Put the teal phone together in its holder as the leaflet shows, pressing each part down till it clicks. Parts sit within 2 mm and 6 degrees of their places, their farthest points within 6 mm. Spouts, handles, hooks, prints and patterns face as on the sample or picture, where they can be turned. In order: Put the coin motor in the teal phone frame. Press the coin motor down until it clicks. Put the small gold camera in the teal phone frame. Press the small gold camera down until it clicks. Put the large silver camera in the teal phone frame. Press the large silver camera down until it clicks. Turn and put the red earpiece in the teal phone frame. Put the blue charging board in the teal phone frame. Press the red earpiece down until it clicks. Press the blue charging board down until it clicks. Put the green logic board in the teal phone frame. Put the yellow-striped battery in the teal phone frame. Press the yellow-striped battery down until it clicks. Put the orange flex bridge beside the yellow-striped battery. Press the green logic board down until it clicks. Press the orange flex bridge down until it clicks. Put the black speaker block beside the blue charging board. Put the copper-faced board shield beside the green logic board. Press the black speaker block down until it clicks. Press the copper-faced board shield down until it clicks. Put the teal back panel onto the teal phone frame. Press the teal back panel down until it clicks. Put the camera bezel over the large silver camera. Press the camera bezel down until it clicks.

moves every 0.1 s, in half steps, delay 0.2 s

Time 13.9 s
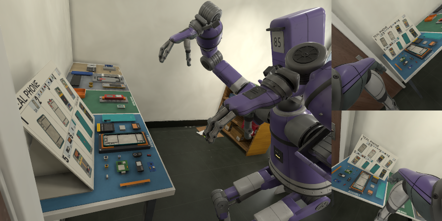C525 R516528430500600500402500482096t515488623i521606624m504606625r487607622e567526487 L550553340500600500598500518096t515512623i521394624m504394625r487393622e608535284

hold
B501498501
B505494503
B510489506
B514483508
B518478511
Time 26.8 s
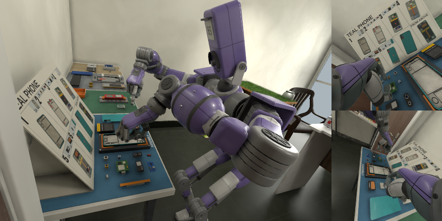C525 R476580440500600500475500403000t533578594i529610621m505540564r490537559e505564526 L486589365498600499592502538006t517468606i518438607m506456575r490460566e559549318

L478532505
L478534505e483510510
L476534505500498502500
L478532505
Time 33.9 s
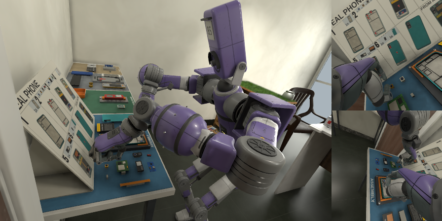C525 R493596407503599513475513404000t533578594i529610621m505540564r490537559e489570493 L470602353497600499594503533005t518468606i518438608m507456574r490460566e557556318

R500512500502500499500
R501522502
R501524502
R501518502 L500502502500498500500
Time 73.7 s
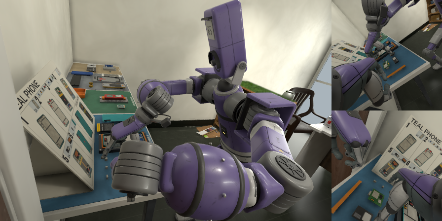C525 R480599360498600499407498464070t516489623i515604624m506543574r490540566e494567443 L492596325499600503535504406003t517466606i518440608m506457574r490460566e569561312

R500506500t499509493i500489487
R500508500t500510486i501489485
R500508500t500510485i500494491
R500508500t500505491i500497495
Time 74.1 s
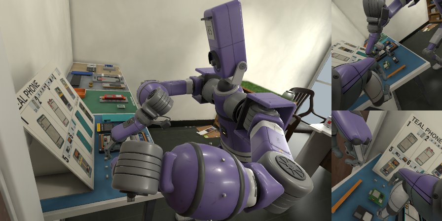C525 R480600360498600499407498464043t516506622i515584619m506543574r490540566e494568443 L492596325499600503535504406003t517466606i518440608m506457574r490460566e569561312

R500506500t500505494i500499498
R500506500t499501500i500499499m500500499r500500499
R500506500t500501498i500500499m499500500
R500506500t500501499i500499500m499500500
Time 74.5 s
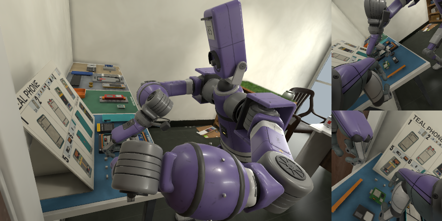C525 R480602360498600499407498464030t516515609i516577608m506543574r490540566e494569443 L492596325499600503535504406003t517466606i518440608m506457574r490460566e569561312

R500506500i500499500m500500501
R500508500m501500500
R500508500
R500506500
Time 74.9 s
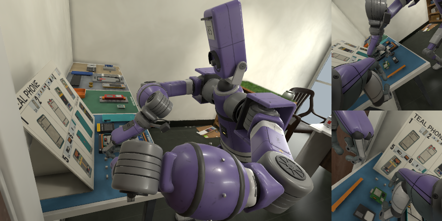C525 R480603360498600499407498464027t516517607i516576608m506543574r490540566e494570444 L492596325499600503535504406003t517466606i518440608m506457574r490460566e569561312

R500506498r500500501
R500508498
R502508500
R502506500
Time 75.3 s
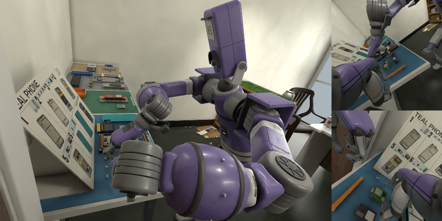C525 R480604360498600499407498464027t516518607i516575608m507543574r490540566e494571444 L492596325499600503535504406003t517466606i518440608m506457574r490460566e569561312

R500506500
R500506500
R500508500
R500506500
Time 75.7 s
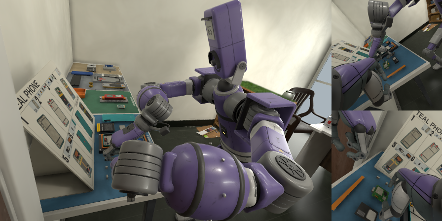C525 R481606360498600499407498464027t516518607i516575608m507543574r490540566e494571444 L492596325499600503535504406003t517466606i518440608m506457574r490460566e569561312

R500506500
R500506500
R500508500
R500508500
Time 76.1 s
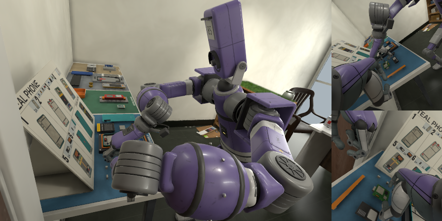C525 R481607360498600499407498464027t516518607i516575608m507543574r490540566e494572444 L492596325499600503535504406003t517466606i518440608m506457574r490460566e569561312

R500508500
R500506500
R500506502
R500506500
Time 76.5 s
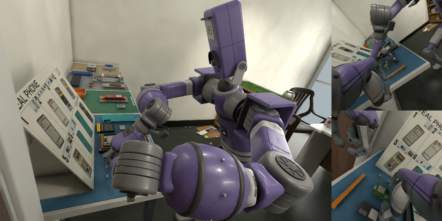C525 R481609360498600499407498464027t516518607i516575608m507543574r490540566e494573444 L492596325499600503535504406003t517466606i518440608m506457574r490460566e569561312

R500504500
hold
Rt501503500i501497500
Rt501505500i501495500
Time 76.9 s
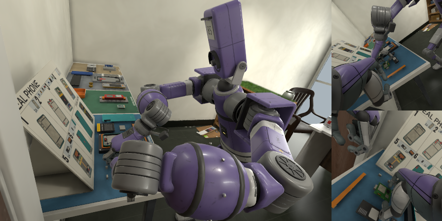C525 R481610360498600499407498464027t516518607i516575608m507543574r490540566e494574444 L492596325499600503535504406003t517466606i518440608m506457574r490460566e569561312

Ri501495500
Ri500495500
Rt500502500i500495500
Ri499500500
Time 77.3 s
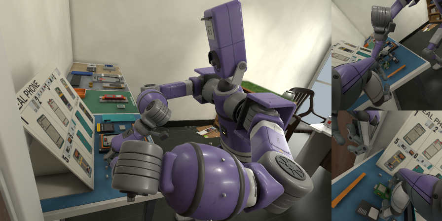C525 R481610360498600499407498464021t516522607i517571608m507543574r490540566e494574444 L492596325499600503535504406003t517466606i518440608m506457574r490460566e569561312

Rt500499499i501498499r500500499
Rt500501499i501496498m500500497r500500497
hold
R500488500t500504499i500495499m500500497r500500497
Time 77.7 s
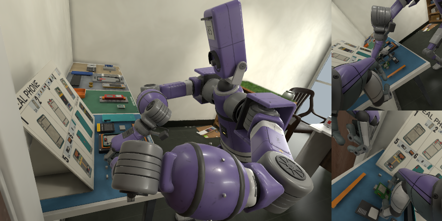C525 R481610360498600499407498464019t517522607i517570608m507543574r490540566e494574444 L492596325499600503535504406003t517466606i518440608m506457574r490460566e569561312

R499474504m500500497r500500497
R490464518m500500497r500500497
R478466540m500500497r500500497
R462478565e475488562
